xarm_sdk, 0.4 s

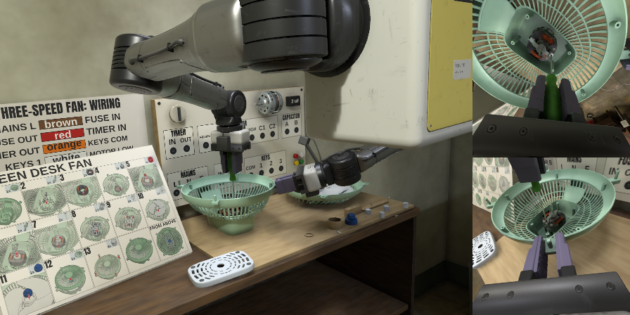R 435 -139 133, 74 62 -26, 64 -76 0, 16. L 523 -42 188, 0 0 -100, -92 -40 0, 19. Base. Camera -314 591 431, 77 -60 -20, -62 -78 -6
right.set_servo_cartesian([434.9, -139.0, 132.6, -179.8, -74.8, 39.9])
right.set_gripper_position(142)
left.set_servo_cartesian([522.7, -41.8, 187.6, -179.8, 0.2, -66.6])
left.set_gripper_position(176)
base.move(0.0, 0.0, 0.0)

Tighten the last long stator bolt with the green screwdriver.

right.set_servo_cartesian([434.8, -138.8, 132.6, -179.9, -74.8, 40.1])
right.set_gripper_position(81)
left.set_servo_cartesian([522.7, -41.7, 186.6, -180.1, -0.2, -63.3])
left.set_gripper_position(107)
